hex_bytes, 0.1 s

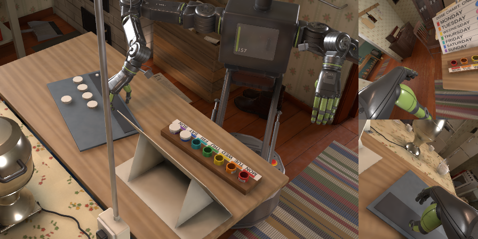R -188 1183 1402, 0 100 2, -84 1 -54, 51, tips 15 14 125, 23 80 125, 6 80 125, -10 40 66, -21 39 59. L 493 977 1163, 0 100 0, 26 0 96, 96, tips 15 12 123, 21 -106 124, 4 -106 125, -13 -107 122, -28 -104 102. Base. Camera 1262, 3 67 74, 100 -4 0

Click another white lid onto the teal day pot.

6F48AA8047ED80383D773800800800800800800800800800800800800800800800800800800800800800000800800800800800800800800800800800800800800800800800800
